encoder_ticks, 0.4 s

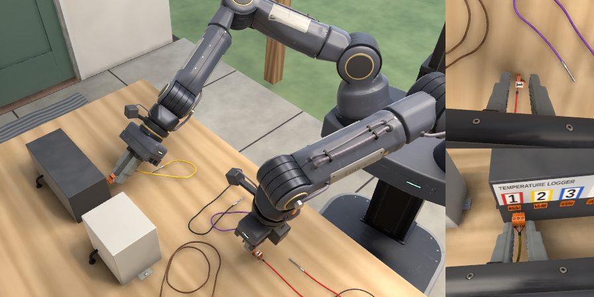R joints 60 55 55 82 69 -21 52, 668 -473 42, 81 -12 -58, -15 -99 0, 15. L joints -34 76 -24 34 17 77 106, 609 -119 48, -3 -21 -98, -99 11 0, 24. Torso joints 477. Camera 1015 139 767, -55 -46 -69, -64 77 0
2733,2668,2678,2982,2835,1804,2635,15,1664,2914,1780,2430,2239,2926,3258,24,477

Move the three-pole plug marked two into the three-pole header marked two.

2738,2663,2652,2934,2970,1845,2499,0,1665,2914,1780,2429,2239,2927,3259,24,477
